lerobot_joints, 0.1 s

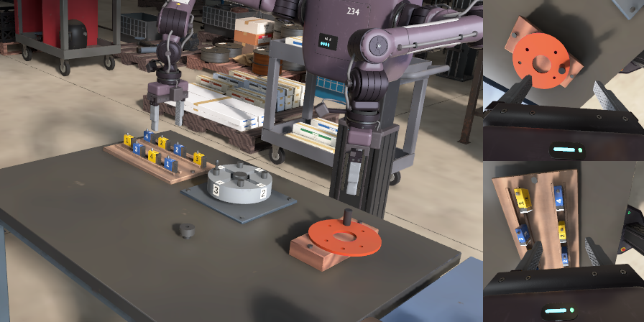R joints 108 59 -122 101 -72 6 45, 471 -323 92, 0 0 -100, -100 7 0, 76. L joints 109 50 -116 87 -79 13 65, 530 313 150, 0 0 -100, -88 -47 0, 110. Torso joints 769. Base. Camera 1679 924 660, -73 -58 -36, -65 76 8
{"right_j1.pos": 108.3, "right_j2.pos": 58.5, "right_j3.pos": -122.3, "right_j4.pos": 101.0, "right_j5.pos": -71.8, "right_j6.pos": 5.9, "right_j7.pos": 44.6, "right_grip.pos": 69, "left_j1.pos": 109.1, "left_j2.pos": 49.6, "left_j3.pos": -115.5, "left_j4.pos": 87.5, "left_j5.pos": -79.4, "left_j6.pos": 12.5, "left_j7.pos": 64.5, "left_grip.pos": 100, "t1.pos": 769.3, "forward.pos": 0.0, "left.pos": 0.0, "turn_left.pos": 0.0}

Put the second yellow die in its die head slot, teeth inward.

{"right_j1.pos": 107.2, "right_j2.pos": 58.2, "right_j3.pos": -122.3, "right_j4.pos": 100.5, "right_j5.pos": -70.9, "right_j6.pos": 5.4, "right_j7.pos": 44.7, "right_grip.pos": 39, "left_j1.pos": 109.1, "left_j2.pos": 49.6, "left_j3.pos": -115.5, "left_j4.pos": 87.5, "left_j5.pos": -79.4, "left_j6.pos": 12.6, "left_j7.pos": 64.5, "left_grip.pos": 100, "t1.pos": 769.3, "forward.pos": 0.1, "left.pos": 0.2, "turn_left.pos": 0.0}
